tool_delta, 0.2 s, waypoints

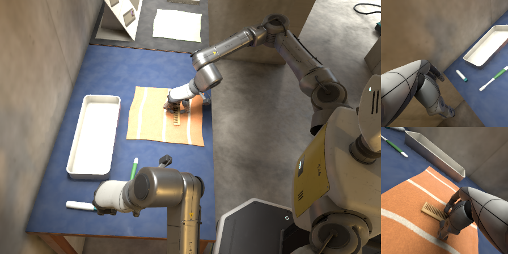R 42 969 779, 0 100 0, -100 0 3, 13, tips 16 31 122, 18 72 124, 7 49 68, -11 46 60. L -108 742 281, 2 100 -1, 98 -2 -21, 52, tips 11 -3 134, 16 -95 135, 7 -47 80, -10 -43 71. Base. Camera 980, 8 80 59, 99 -10 0

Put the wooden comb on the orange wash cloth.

R500500492500500500503t499496500i500504500m500499501r500499501 L537490534500501497487t502490493i500510490m500500500r500500500 B500500500
